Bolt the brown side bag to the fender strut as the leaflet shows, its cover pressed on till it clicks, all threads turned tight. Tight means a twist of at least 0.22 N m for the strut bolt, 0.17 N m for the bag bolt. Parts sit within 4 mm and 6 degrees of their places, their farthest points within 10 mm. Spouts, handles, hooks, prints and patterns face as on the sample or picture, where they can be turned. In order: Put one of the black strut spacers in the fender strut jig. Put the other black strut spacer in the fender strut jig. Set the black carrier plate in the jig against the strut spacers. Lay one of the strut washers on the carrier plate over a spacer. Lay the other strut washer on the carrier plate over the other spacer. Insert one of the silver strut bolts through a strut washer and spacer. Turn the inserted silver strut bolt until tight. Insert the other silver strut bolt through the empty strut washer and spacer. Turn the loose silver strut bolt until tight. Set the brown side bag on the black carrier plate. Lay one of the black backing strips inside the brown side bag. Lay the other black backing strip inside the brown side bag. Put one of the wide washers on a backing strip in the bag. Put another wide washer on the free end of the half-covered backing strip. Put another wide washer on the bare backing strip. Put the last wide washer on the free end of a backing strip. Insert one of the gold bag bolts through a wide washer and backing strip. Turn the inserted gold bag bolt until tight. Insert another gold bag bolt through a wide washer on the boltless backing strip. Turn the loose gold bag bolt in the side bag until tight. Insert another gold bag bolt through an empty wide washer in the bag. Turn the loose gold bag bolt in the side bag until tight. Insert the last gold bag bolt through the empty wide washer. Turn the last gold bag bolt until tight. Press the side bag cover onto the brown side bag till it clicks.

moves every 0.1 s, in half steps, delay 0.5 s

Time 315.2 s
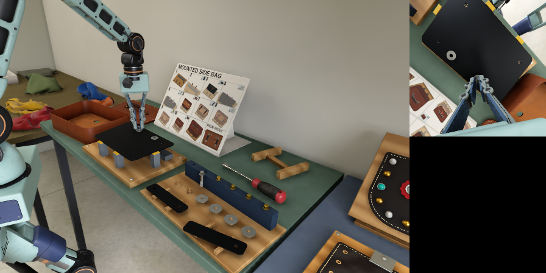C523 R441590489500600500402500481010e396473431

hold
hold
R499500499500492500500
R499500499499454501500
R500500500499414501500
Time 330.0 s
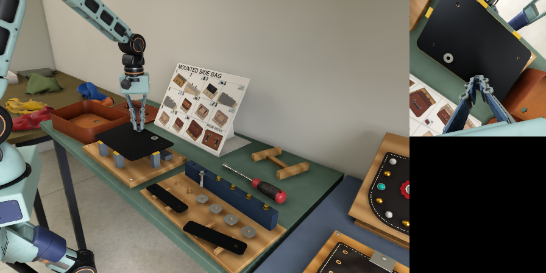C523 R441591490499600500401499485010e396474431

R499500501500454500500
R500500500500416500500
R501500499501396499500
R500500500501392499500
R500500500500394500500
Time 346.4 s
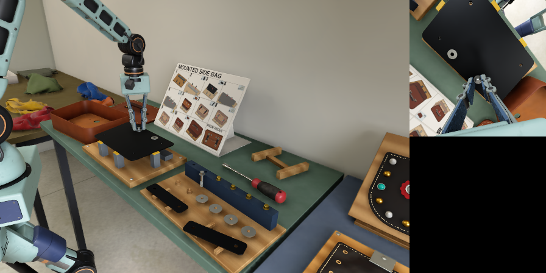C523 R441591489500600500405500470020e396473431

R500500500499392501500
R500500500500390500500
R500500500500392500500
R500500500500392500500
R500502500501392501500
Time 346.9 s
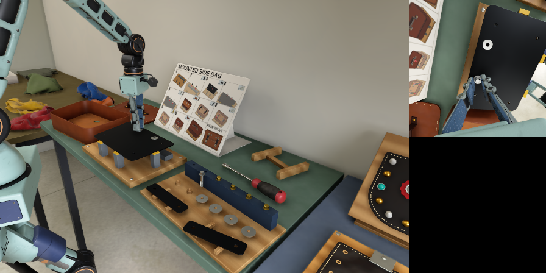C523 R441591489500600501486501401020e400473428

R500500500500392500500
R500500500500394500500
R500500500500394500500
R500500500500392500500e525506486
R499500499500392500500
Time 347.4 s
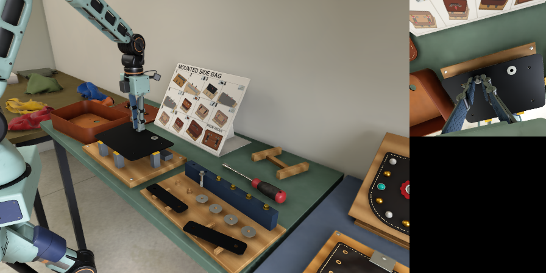C523 R441591489500600500577500437020e404474425

R500500500500392500500
R500500500500392500500
R500500500500392500500
R500500500500390500500
R500500500500392500500
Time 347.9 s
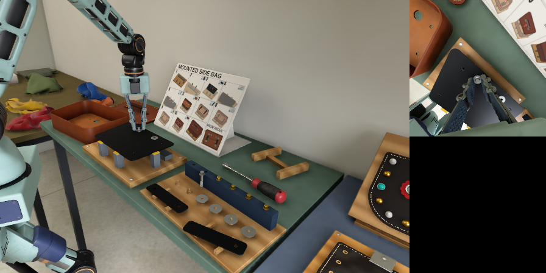C523 R441591489499600500594500533020e409475422

R500502500500394500500
R500500500500392500500
R500500500500392500500
R500500500500392500500
R500502500500392500500
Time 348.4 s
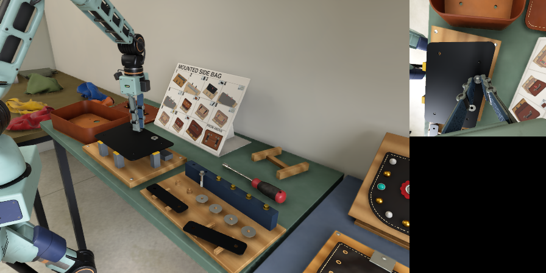C523 R441591489500600500521500598020e415477418

R500500500500418500500
R500500500500460500500
hold
hold
hold
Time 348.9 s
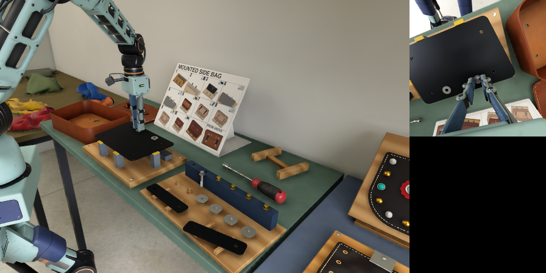C523 R441591489500600500435500576020e423480413

hold
hold
R500502500
hold
hold
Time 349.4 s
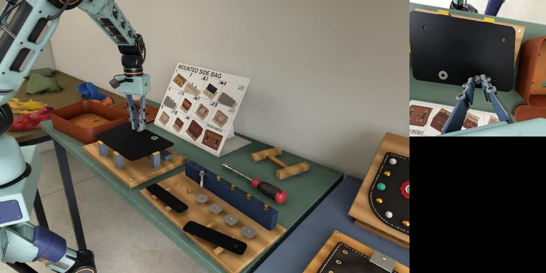C523 R441591489500600500407500537020e426482411

hold
R500500500500500500480
hold
hold
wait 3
R500500500500526500500
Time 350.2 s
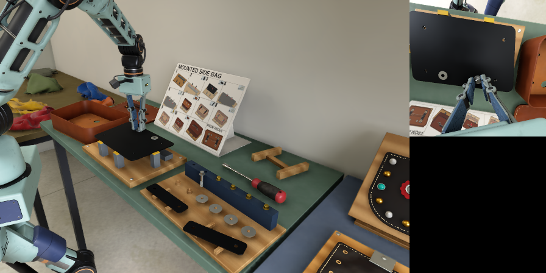C523 R441591489500600500407500537017e426482411

R500502500501570501500
R500502500501598501500
R500504500500610500500
R500506500500612500500
R500506500500612500500
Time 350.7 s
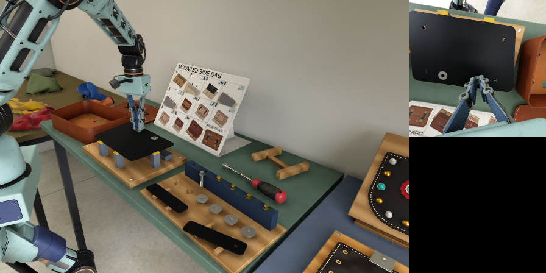C523 R441591489500600500408500539009e426482411

R500508500500612500500
R500508500500610500500
R501510499500612500500
R501512499499610501500
R501512499499610501500
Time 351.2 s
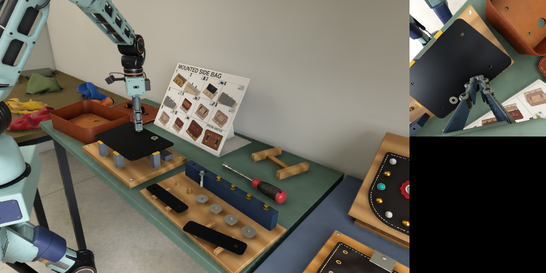C523 R441591489500600501478499598009e419478415

R501514499500610500500
R501514499500612500500
R501514499500612500500
R501514499499612501500
R501514499499610501500
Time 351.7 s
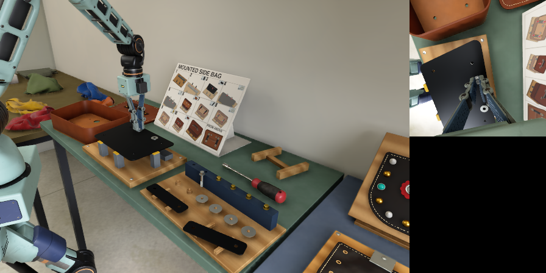C523 R441592489500600501573499568009e411475420

R501514499500610500500
R501514499500612500500
R500514500500612500500
R500514500500610500500
R500514500500610500500
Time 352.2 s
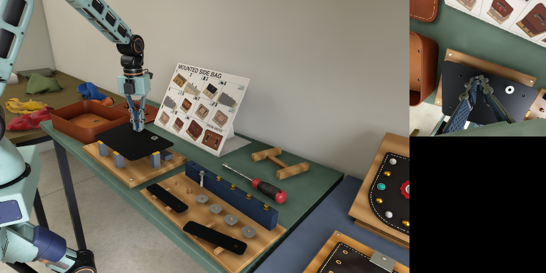C523 R441592489500600501596500471009e405474424

R500514500500610500500
R500514500499612501500
R500514500501610501500
R500514500500610500500
R500514500500614500500
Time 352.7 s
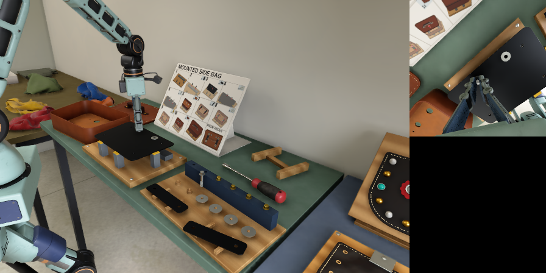C523 R441592489501600500523500403009e401474428

R501502501500480500500
hold
hold
R501502501
hold
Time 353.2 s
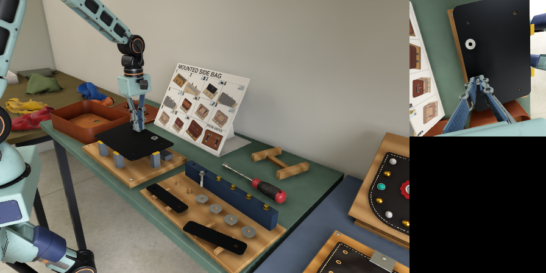C523 R441592489500600500436500424010e397474431

R501502501500500500510
hold
hold
hold
hold
hold
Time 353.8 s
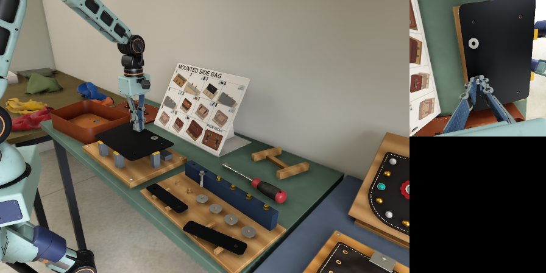C523 R441592489500600500442500418010e397473430

hold
R500484500500498500500
R501470499500494500500
R508470489500488500500
R521480476500482500500
R536488460500476500500
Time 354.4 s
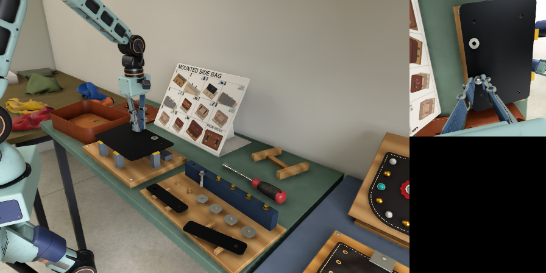C523 R441592489500600501442500418020e397474431

R548494446500470500500
R553498437499466499500
R556500434499464499500
R556500434499462499500
R559500434499462499500
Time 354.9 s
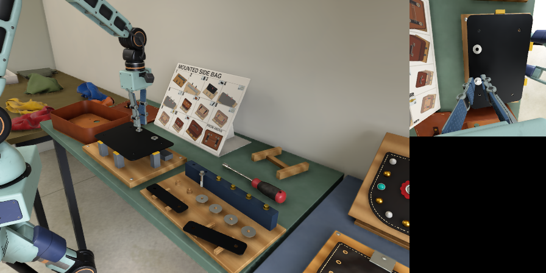C523 R445586486500600501452501413020e396472427

R557500436499464499500
R556502434500464500500
R556502434500464500500
R554500436499464499500
R557500436499462499500
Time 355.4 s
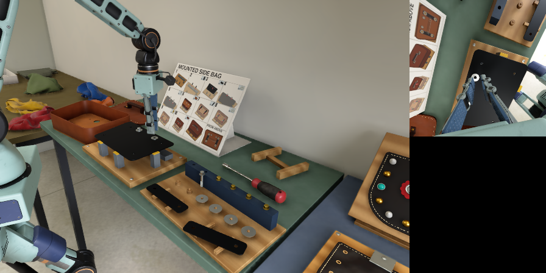C523 R459586469501600501483501401020e400471421

R557500436499462499500
R556500434499464499500
R554500436499464499500
R556500434499462499500
R556502437499464499500
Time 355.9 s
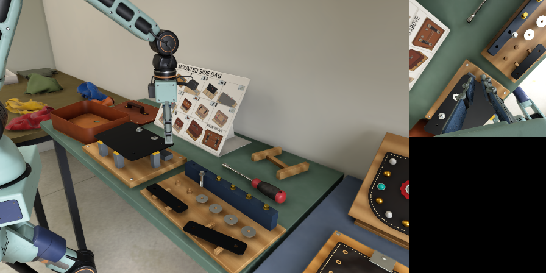C523 R475586451501600501517501401020e406472416

R553502437500466497500
R550504443500468497500
R536510460499474499500
R522518477499480499500
R510528490499488499500
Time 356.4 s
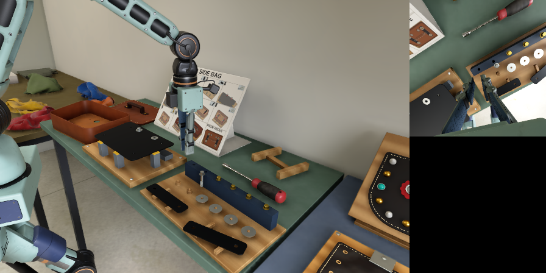C523 R489586435501600501547501412020e414475411

R503530497
R500522500
R500506500500500500500
hold
hold
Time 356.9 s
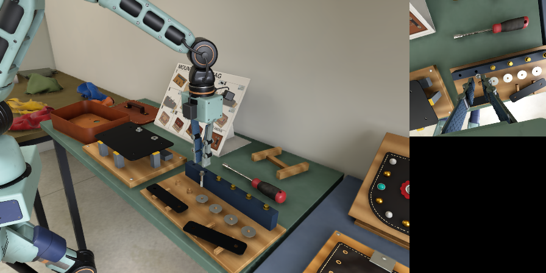C523 R500588422502600502569500427020e422479406

R499508501501506499500
R499514501503510500500
R500518500
R503518500500502500500
R500512500
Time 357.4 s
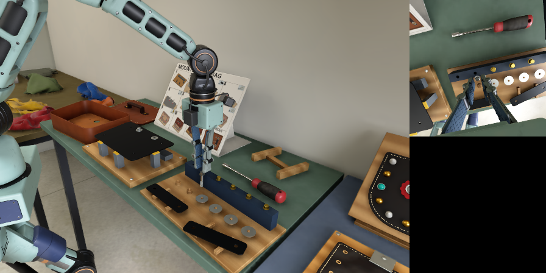C523 R501592422502600502570500429020e424480406

hold
hold
hold
R500500500500500500480
hold
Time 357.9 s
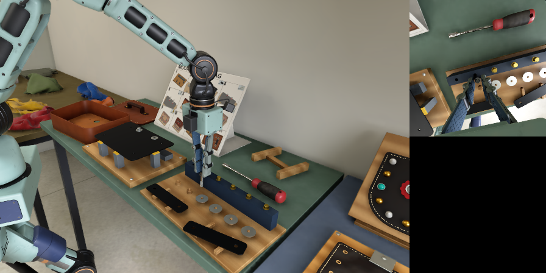C523 R501596422502600503567501426020e425481406

hold
hold
hold
hold
hold
hold
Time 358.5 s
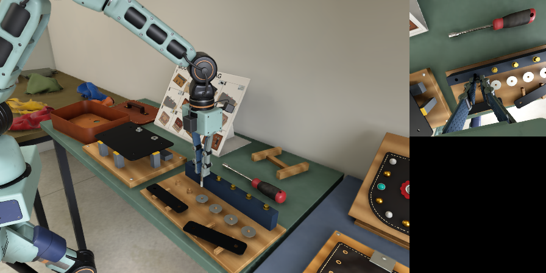C523 R501596422502600502567501426010e425481406

R500480500
R500460500
R499442499
R497438500500498500500
R497440500500488500500
R497448503500476500500
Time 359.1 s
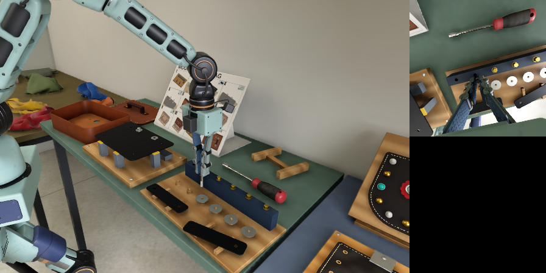C523 R501596422502600502567501426009e425481406

R489460511499468501500
R479468524499464501500
R472478534499462501500
R471488536500464500500
R469496537500464500500
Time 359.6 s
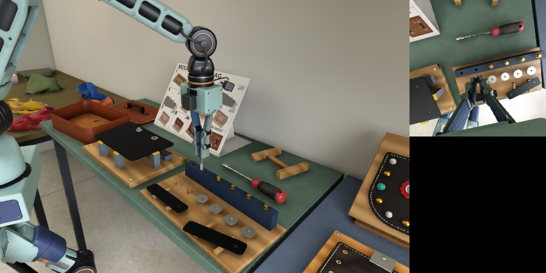C523 R500581422502600503572500430009e419477405

R469498537499464501500
R471498539499462501500
R469500537501462501500
R468500539501464501500
R468500539500464500500
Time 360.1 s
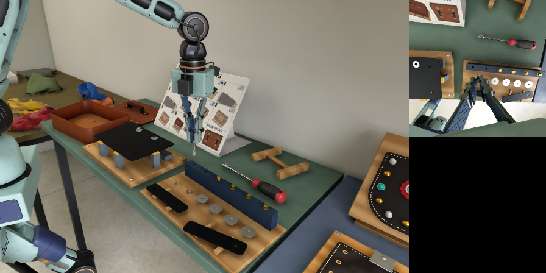C523 R494574430501600502591500458009e414474405

R471500539499464501500
R471500539499464501500
R469500537500464500500
R468500539500462500500
R468498539500462500500
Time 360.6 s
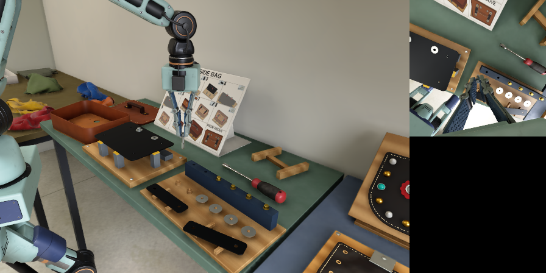C523 R485574440500600502600500492009e410472406

R469500537500464500500
R469500537501464501500
R471500539499464501500
R471500539499464501500
R469500537500464500500
